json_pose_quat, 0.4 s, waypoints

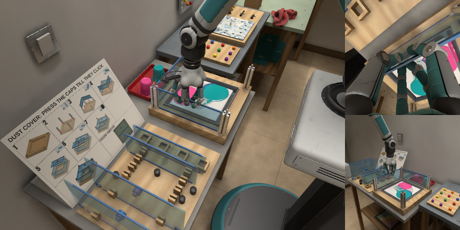R 513 11 131, -3 10 -99, 2 -99 -10, 7, tips 0 -11 147, 27 -10 147, 7 9 146, -8 9 146, -27 -10 148. Base. Camera 239 626 777, 33 -59 -73, -87 -49 0
{"arm": {"position": [0.513, 0.011, 0.131], "rotation": [0.052, -0.999, -0.009, 0.012], "gripper": 0.007, "thumb": [0.000, -0.011, 0.147], "index": [0.027, -0.010, 0.147], "middle": [0.007, 0.009, 0.146], "ring": [-0.008, 0.009, 0.146], "little": [-0.027, -0.010, 0.148]}, "base": [0.000, 0.000, 0.000]}

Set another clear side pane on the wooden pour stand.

{"arm": {"position": [0.513, 0.029, 0.164], "rotation": [0.048, -0.999, -0.005, 0.010], "gripper": 0.037, "thumb": [0.000, -0.026, 0.147], "index": [0.036, -0.012, 0.147], "middle": [0.015, 0.021, 0.146], "ring": [-0.016, 0.021, 0.147], "little": [-0.035, -0.011, 0.147]}}
